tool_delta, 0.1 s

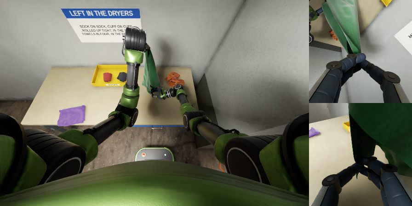R -24 820 522, -80 39 46, 50 0 87, 0, tips 0 -4 146, 12 4 147, -12 3 147. L -52 431 583, 27 80 53, -54 -33 78, 0, tips 0 4 145, 12 1 146, -12 -4 148. Base. Head 0 63. Camera 1784, 0 89 45, 100 0 0

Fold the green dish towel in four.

R500500500t500524485i500480490m500480490 L500500500t500477487i500516491m500522488 B500500500 E500500
